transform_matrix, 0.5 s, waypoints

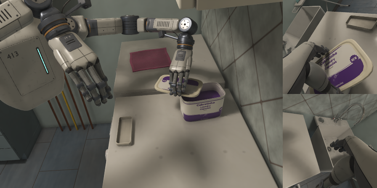R 441 37 376, 0 0 -100, 100 0 0, 96, tips 15 -12 123, 21 106 124, 4 106 125, -13 107 122, -28 104 102. L 405 416 153, 4 3 -100, -32 95 2, 96, tips 15 16 122, 21 -109 123, 4 -109 123, -12 -108 121, -28 -103 103. Camera 876 -173 690, -61 51 -61, 70 71 -11
right matrix: 0.001 1.000 -0.001 0.441 1.000 -0.001 0.000 0.037 0.000 -0.001 -1.000 0.376; gripper: 0.096; thumb: 0.015 -0.012 0.123; index: 0.021 0.106 0.124; middle: 0.004 0.106 0.125; ring: -0.013 0.107 0.122; little: -0.028 0.104 0.102
left matrix: -0.947 -0.320 0.038 0.405 -0.319 0.947 0.033 0.416 -0.047 0.019 -0.999 0.153; gripper: 0.096; thumb: 0.015 0.016 0.122; index: 0.021 -0.109 0.123; middle: 0.004 -0.109 0.123; ring: -0.012 -0.108 0.121; little: -0.028 -0.103 0.103

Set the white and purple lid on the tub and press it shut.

right matrix: 0.001 1.000 -0.001 0.441 1.000 -0.001 0.000 0.038 0.000 -0.001 -1.000 0.376
left matrix: -0.769 -0.638 0.037 0.452 -0.636 0.770 0.052 0.443 -0.062 0.017 -0.998 0.153; gripper: 0.095; thumb: 0.015 0.009 0.124; index: 0.021 -0.106 0.124; middle: 0.004 -0.110 0.123
